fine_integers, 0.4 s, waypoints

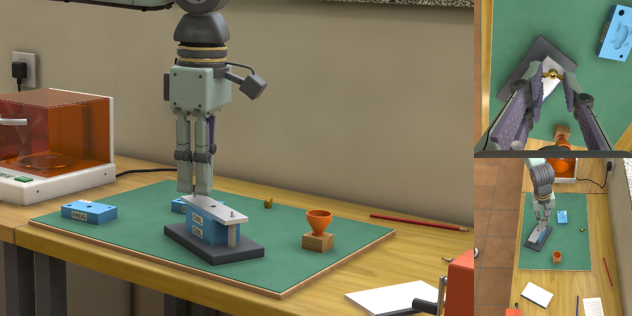R 688 13 89, 0 1 -100, 89 45 1, 23. Camera 52 -766 346, 65 72 -22, 75 -66 3
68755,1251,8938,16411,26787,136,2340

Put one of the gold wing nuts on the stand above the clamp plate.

68765,1260,8339,16417,26765,-81,1777
